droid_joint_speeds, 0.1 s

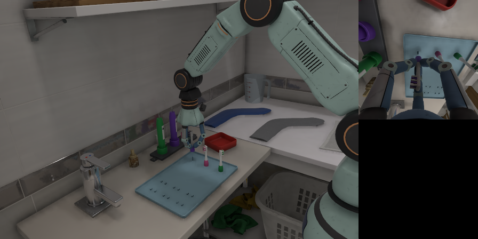R joints 2 32 97 0 44 -158, 510 -18 74, -1 0 -100, -91 41 1, 6, tips 0 -12 145, 10 6 145, -8 5 144. Torso joints 292. Base. Camera -75 696 573, 61 -69 -39, -76 -65 -6

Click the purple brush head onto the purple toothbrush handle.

[0.00, 0.00, 0.00, 0.00, 0.00, 0.00, 0.90, 0.000, 0.000, 0.000, 0.000, 0.000, 0.000, 0.000, 0.000, 0.000, 0.000, 0.000, 0.000, 0.00]
